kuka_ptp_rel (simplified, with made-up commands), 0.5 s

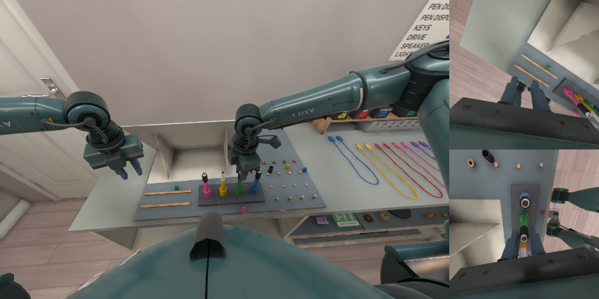R joints 105 27 -116 111 -84 67 -25, 395 -83 147, 0 0 -100, -97 -25 0, 21. L joints 116 56 -121 121 -85 77 -100, 391 247 193, 3 5 -100, 33 -94 -4, 29. Torso joints 407. Base. Head -4 46. Camera 110 -6 557, 70 -5 -71, -8 -100 0

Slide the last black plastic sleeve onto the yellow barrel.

R: PTP_REL {A1 1.63, A2 1.27, A3 1.25, A4 0.31, A5 1.93, A6 1.76, A7 -1.84}
R: GRIP(29.1)
L: PTP_REL {A1 -0.01, A2 0.01, A3 -0.02, A4 0.05, A5 -0.05, A6 -0.03, A7 0.05}
